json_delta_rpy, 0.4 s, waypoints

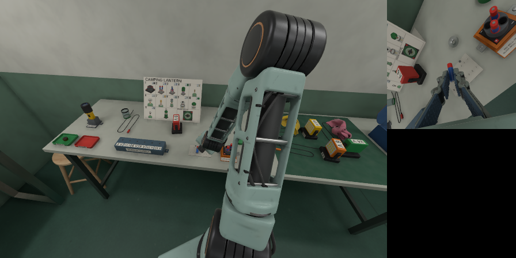R 492 -160 90, 63 -20 -75, -74 -46 -49, 13. Base. Camera -2 103 691, 69 -28 -66, -38 -92 0

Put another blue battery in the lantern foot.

{"arm": {"position": {"x": -25.4, "y": -48.4, "z": 16.9}, "rotation": {"roll": 25.3, "pitch": -1.3, "yaw": -19.7}, "grip": 0.00}}
